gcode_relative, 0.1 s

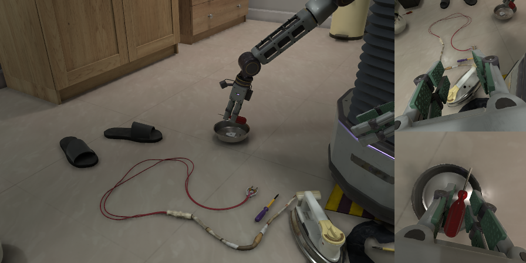R 336 -612 89, 19 -20 -96, -75 -67 -1, 28. L 402 34 349, 38 -66 -64, -86 -50 0, 52. Camera 1084 489 756, -41 -77 -49, -88 48 -2

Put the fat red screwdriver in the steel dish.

T1 G91 G1 X0.0 Y-0.2 Z-1.5 A0.0 B0.0 C0.0 S0.5
